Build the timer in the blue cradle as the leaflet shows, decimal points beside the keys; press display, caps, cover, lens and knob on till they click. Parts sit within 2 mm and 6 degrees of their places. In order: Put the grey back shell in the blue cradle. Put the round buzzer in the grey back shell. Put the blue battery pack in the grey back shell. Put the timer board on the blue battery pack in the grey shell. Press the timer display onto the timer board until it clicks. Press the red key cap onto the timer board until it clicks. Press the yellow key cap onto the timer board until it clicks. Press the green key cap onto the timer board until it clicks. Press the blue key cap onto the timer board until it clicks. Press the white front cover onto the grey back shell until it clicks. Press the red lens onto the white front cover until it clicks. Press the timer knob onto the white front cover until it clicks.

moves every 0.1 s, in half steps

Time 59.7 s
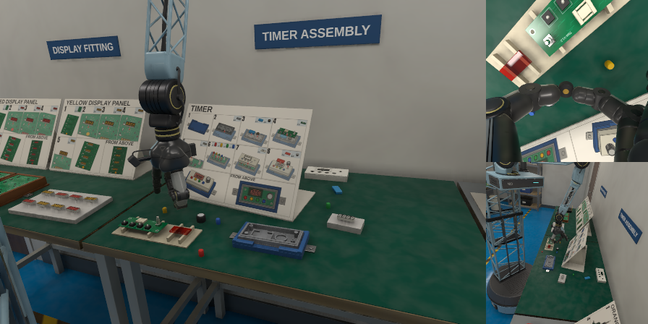C520 R451597446500600500462500592014t500479658i530611668m500516660r470611667e463416471

R540474428500558500500
R540476431500556500500e620500459
R541480438500556500500e625504450
R546486444499556502500e618504446
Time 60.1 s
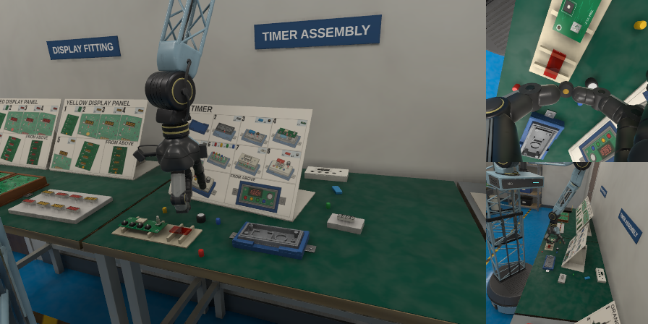C520 R460593432501600500504500600014t500479658i530610668m500516660r470611667e488415462

R547488451499556502500
R548490457500556500500
R551494463500556500500
R553496467502556501500
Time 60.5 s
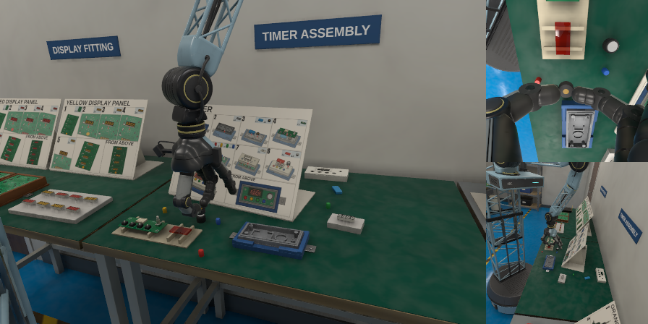C520 R471591423500600500545500589014t500479658i530610668m500516660r470611667e511416449

R556500471500556500500
R555502475500556500500
R557504481500556500500
R559506485502556501500
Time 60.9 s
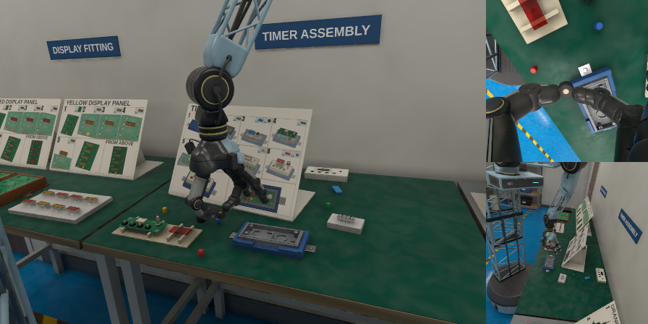C520 R483591418500600500578500563014t500479658i530610668m500516660r470611667e529417432

R560508487502556501500e571508412
R560510490500556500500e563504417
R561510493500556500500e554506420
R561510493500556500500e546506425
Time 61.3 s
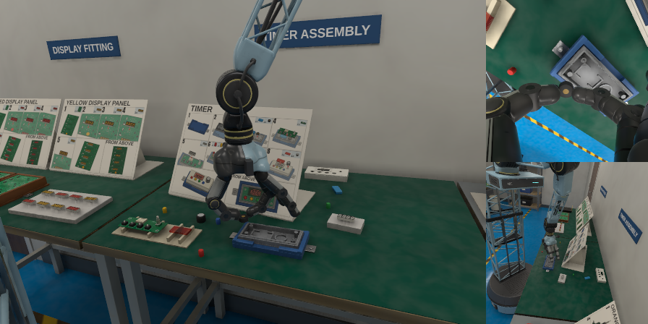C520 R496593416500600500597500525014t500479658i530610668m500516660r470611667e543418415

R561510493502556501500e540508428
R561510493502556501500e536506431
R561512493501556498500e534506434
R560514495501554498500e530510436
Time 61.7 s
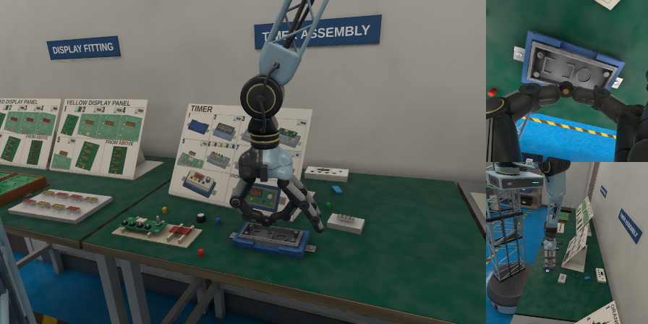C520 R509596415500600500598500483014t500479658i530610668m500516660r470611667e550419401

R551520497500546500500e524518446
R533530497500530500500e516532463
R515532498501514498500e509532482
R506520499e505524489
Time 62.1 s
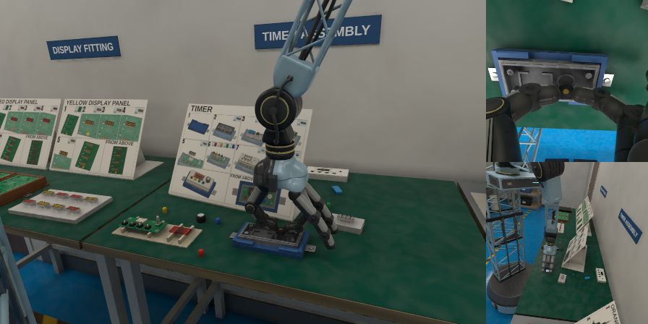C520 R515602414500600500593500464014t500479658i530610668m500516660r470611667e554425393

R502506501500502500500
R498500499
hold
hold
R499508502
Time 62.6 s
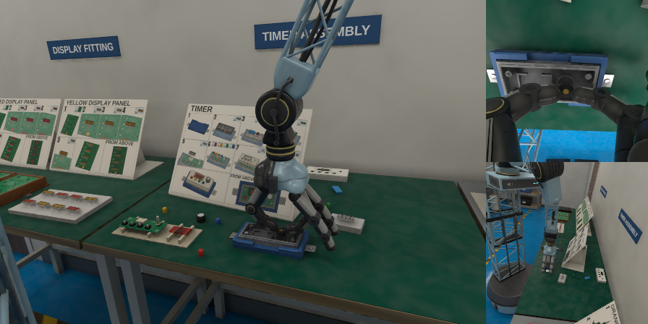C520 R515602414500600500593500463014t500479658i530610668m500516660r470611667e554426392

R501514503
R499516502
R499514502m500498499
R500508500t500501500m500499500
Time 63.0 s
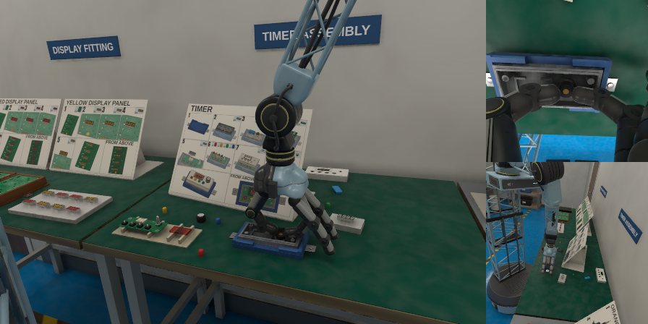C520 R515605415500600500593500463014t500479658i530610668m500516660r470611667e554429393

Rt500499500m500501500
hold
R500502500t500498500m500502500
Rt500498500
Rm500503501
Rm500503501
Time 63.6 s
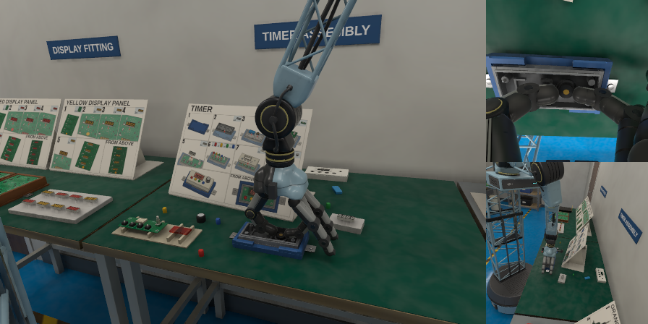C520 R515606415500600500593500463017t500477658i530610668m500518660r470611667e554429393

Rm500503501
Rm500503501
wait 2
R504474500500502500500
R511450505500506500500t500499500m500504501
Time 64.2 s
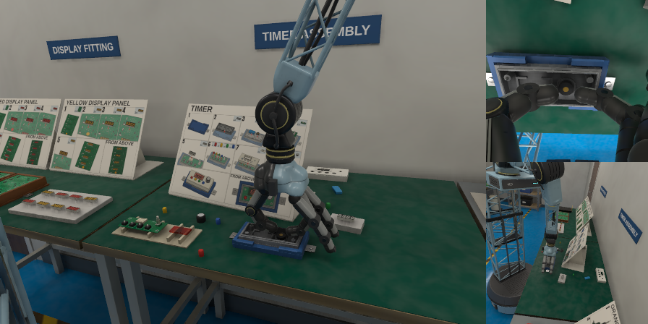C520 R516602415500600500593500462020t500477658i530610668m500520660r470611667e554427393

R535440515500520500500t500496500i500505496m500506500r500505497
R561446526499536502500t500492500i500510493m500508500r500509493
R583460537501548503500t500490500i500511492m500509499r500510492
R589476539500550500500t500490500i500508494m500508500r500508494e483456527
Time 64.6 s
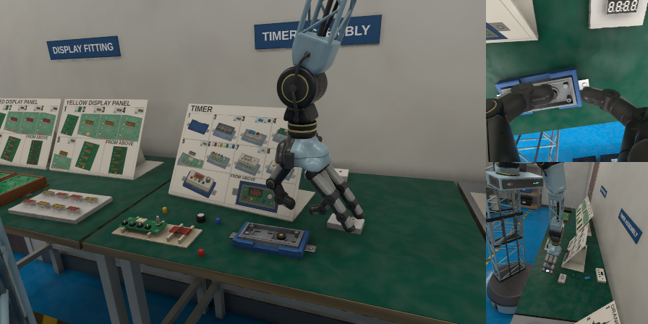C520 R530592421500600500578500438037t500469658i530620661m500529660r470620661e552413395

R578488534500542500500t500493501i500505496r500505496
R562494529500534500500t500496500m500503500r500503498
R551498527500530500500e479490541
R554498531501530498500r500501499e497504508
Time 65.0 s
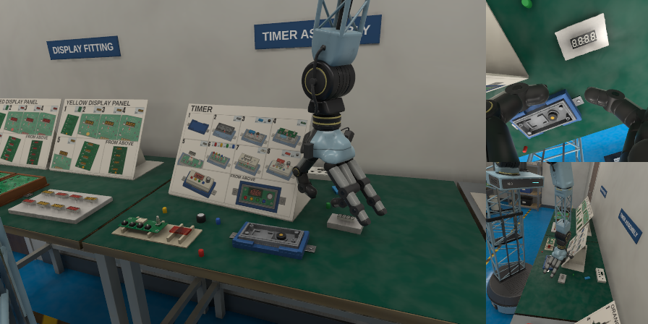C520 R543591427500600500559500420046t500464657i530624657m500533660r470625657e547408404

R557500537501532498500e522520460
R557502545500534500500e534532434
R557506556500536500500r500504497e527544449
R555508574500536500500i500500499e515546476
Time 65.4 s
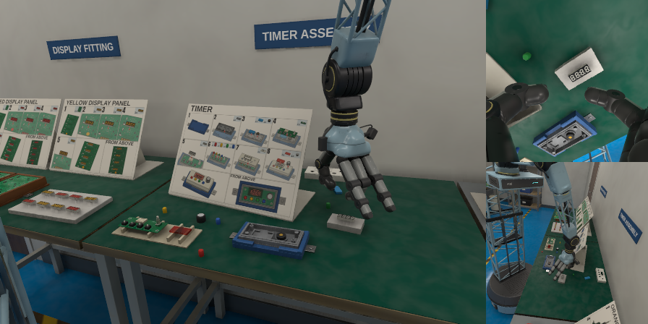C520 R555592438500600500536500407046t500464657i530624657m500533660r470623658e553414394

R549512589500534500500r500503498
R540514595501532498500i500502498
R532516597501528498500
R524518602501522498500
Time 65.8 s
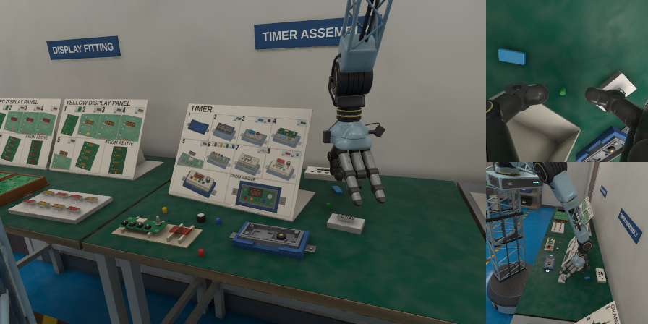C520 R563595459499600499514499401046t500464657i530623659m500533660r470624658e552426397

R517520598501518498500
R510518593501516498500
R505514579502512497500
R504512559502508497500
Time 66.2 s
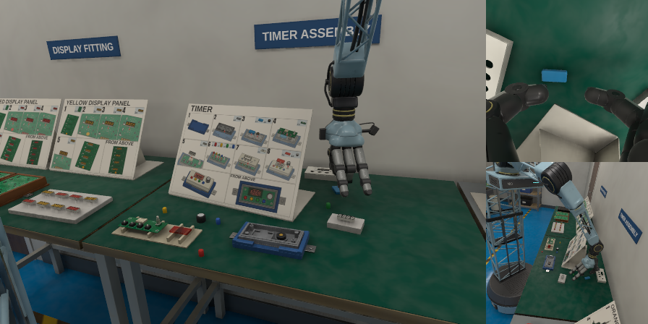C520 R565599477500600499504499400046t500464657i530623658m500533660r470624658e548438406

R502508534
R502502513
hold
hold
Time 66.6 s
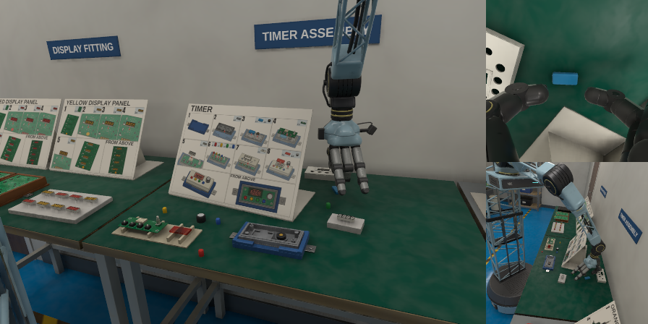C520 R565599480500600500503500400046t500464657i530623658m500533660r470624658e546441409

R498504499
R497518501
R496532502
R496536502
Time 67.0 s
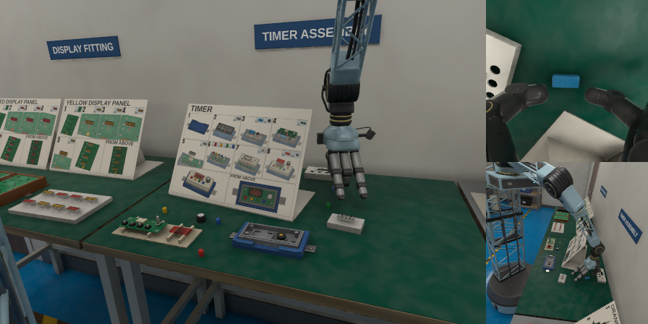C520 R565604481500600500503500400046t500464657i530623658m500533660r470624658e545444409

R497530501e492528509
R497526501e492524509
R500522500e494522506
R500514500e496512502
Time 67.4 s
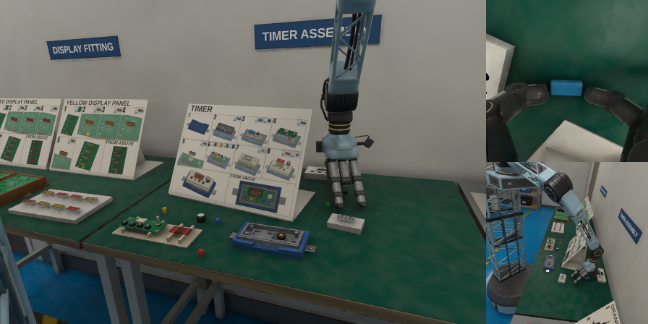C520 R564609481500600500503500400046t500464657i530623658m500533660r470624658e544450410

Re499502502
hold
Ri500501498m500498500
R501500498t500504500m500495500
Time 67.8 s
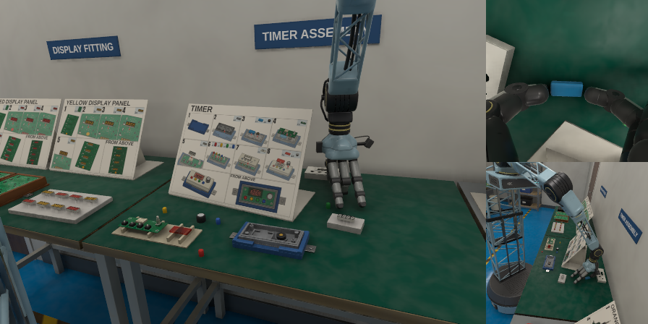C520 R565609481500600500503500400045t500464657i530622660m500532660r470624658e543450411

Rt500507500
Rm500495500
Rt500505500m500495500
Rt500499500m500499500
Rt500500499i500503497m500497498r500499501
Ri500501499r500497502
Rt500502499i500501499m500497499r500496503
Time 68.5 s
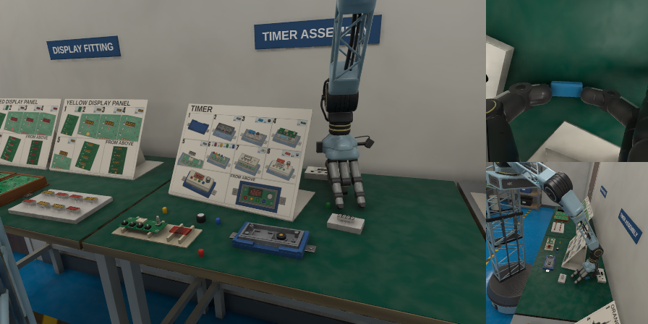C520 R565609481500600500503500400036t500468658i530617663m500528659r470621660e544450410

Ri500501499m500498500r500497502
Rr500494505
R498498499i500502498r500494504
R500482493500498500500r500495504
R504464479500494500500
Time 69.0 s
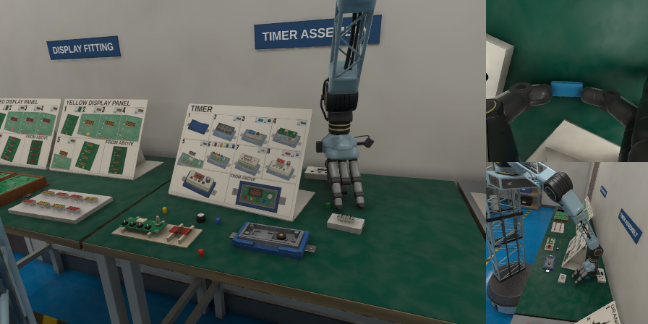C520 R564608480500600500503500400036t500469658i530614666m500528660r470614665e544448410

R509458447501488498500
R512468416499484497500e530436455
R515480399499480497500e528444454
R513490395499476497500
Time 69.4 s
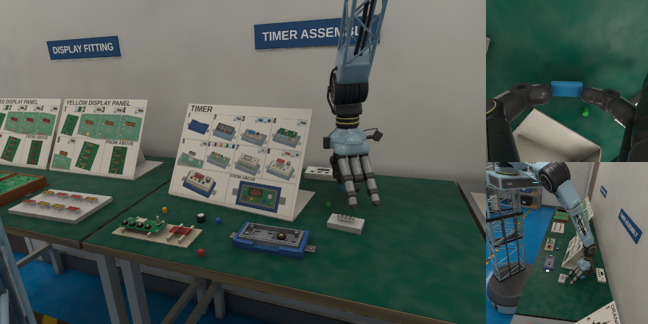C520 R567601465503600500515500401036t500469658i530613667m500528660r470613666e550435402

R508494392500474496500
R497496395500474496500
R483496417500474496500
R470498439500476496500
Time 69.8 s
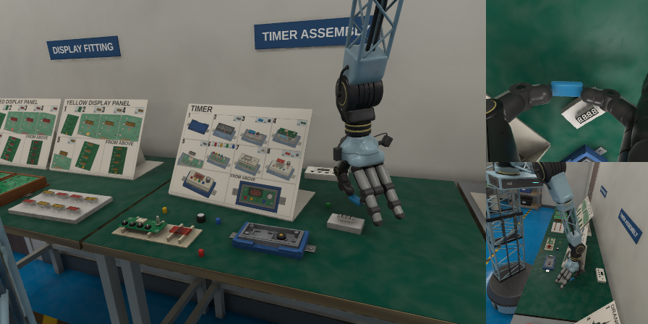C520 R567600443506600503534500406036t500469658i530613667m500528660r470613666e553425396

R468498449500478496500e478462547
R465498455499480497500e482472536
R463498465499482497500e501486494
R465498473501486498500e519504458
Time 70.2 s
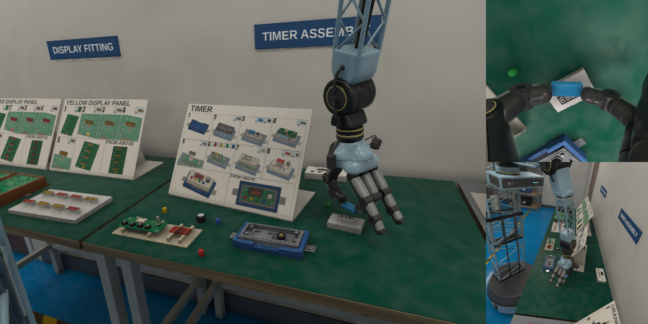C520 R559600434509600504548500412036t500469658i530613667m500528660r470613666e550419400

R465498476501486498500e524506442
R463498480501484498500e521508447
R454500479501482498500e520512444
R431500474502474497500e523522432
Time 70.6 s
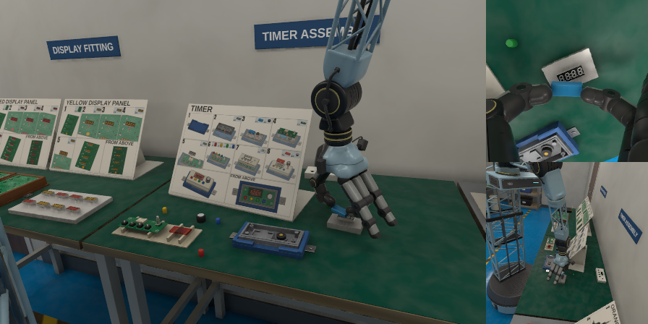C520 R551599429510599506558499419036t500469658i530613667m500528660r470613666e555421388

R407500468505466496500e522532431
R395498473508464495500e518534436
R393498479508466495500
R393500479506466494500
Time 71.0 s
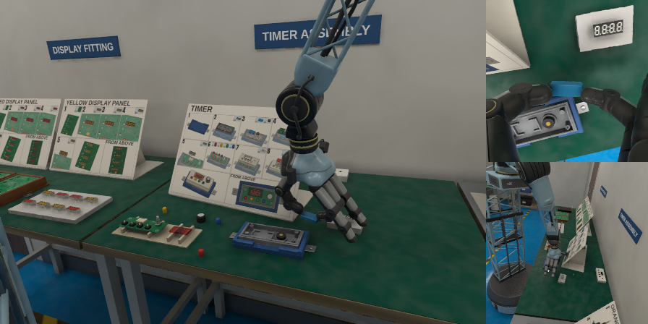C520 R530599424511599513577500436036t500469658i530613667m500528660r470613666e559427376

R396500478507466497500
R398502479506466499500
R410506482506470499500
R437516487504480498500
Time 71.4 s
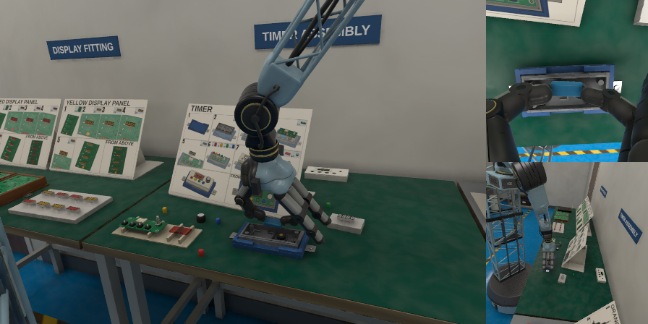C520 R509599420509598519590500457036t500469658i530613667m500528660r470613666e559436373

R468520492503490499500
R486514496502496501500
hold
hold
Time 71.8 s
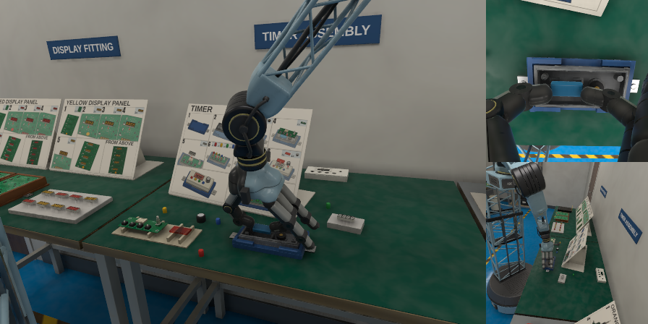C520 R504602419509597521592500462036t500469658i530613667m500528660r470613666e559441373

R499506497
R499510497
R499512497
R499510497i500504497
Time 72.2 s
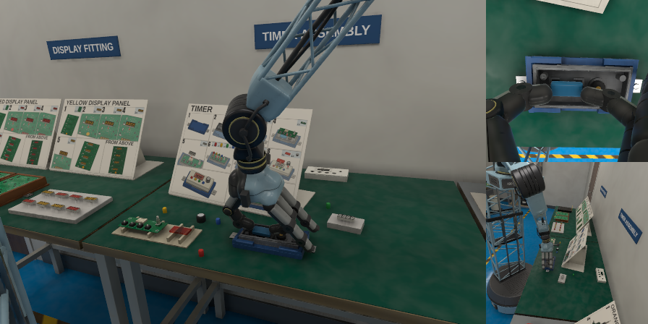C520 R504604418509597521592500462036t500469658i530613667m500528660r470613666e559443372

R499506497t500501500i500502499m500499500
Rt500499500i500501500m500501500
hold
Rt500498500i500499501m500502500
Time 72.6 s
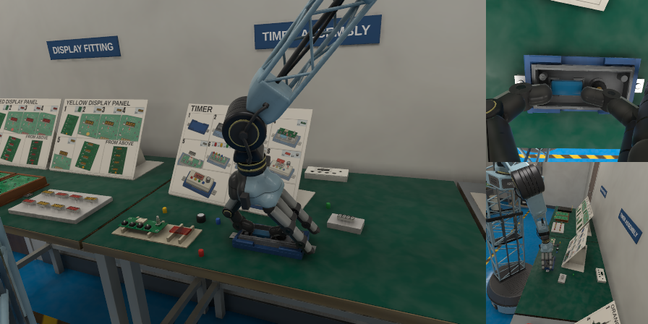C520 R504604418509597521592500462037t500469658i530614666m500528660r470613666e559443372

Rt500498500m500502500
Rt500497500m500502500
Rt500497500
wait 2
Rt500498501
R500496500
